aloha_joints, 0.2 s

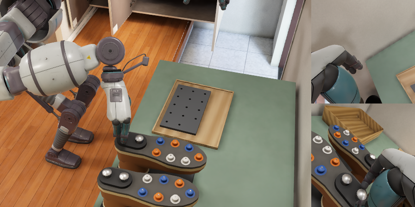R joints 164 85 -114 113 60 -105 91, 624 -615 198, 0 0 -100, 32 -95 0, 16, tips 20 31 153, 23 80 155, 9 56 79. L joints 143 27 -76 100 72 -97 70, 761 -24 346, 0 0 -100, -100 0 0, 119, tips 22 14 152, 30 -130 154, 6 -130 154. Torso joints 268. Base. Camera 921 -1332 1052, -19 70 -69, 97 26 0
[2.490, 0.472, -1.328, 1.752, 1.261, -1.693, 1.221, 1.00, 0.022, 0.014, 0.152, 0.030, -0.130, 0.154, 0.006, -0.130, 0.154, 2.867, 1.484, -1.984, 1.977, 1.051, -1.830, 1.583, 0.13, 0.020, 0.031, 0.153, 0.023, 0.080, 0.155, 0.009, 0.056, 0.079, 0.268, 0.000, 0.000, 0.000]

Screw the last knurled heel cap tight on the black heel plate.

[2.489, 0.472, -1.329, 1.750, 1.260, -1.693, 1.220, 1.00, 0.022, 0.014, 0.152, 0.030, -0.130, 0.154, 0.006, -0.130, 0.154, 2.858, 1.598, -1.921, 2.005, 1.080, -1.579, 1.129, 0.17, 0.021, 0.030, 0.154, 0.022, 0.085, 0.155, 0.009, 0.055, 0.085, 0.268, 0.000, 0.000, 0.000]
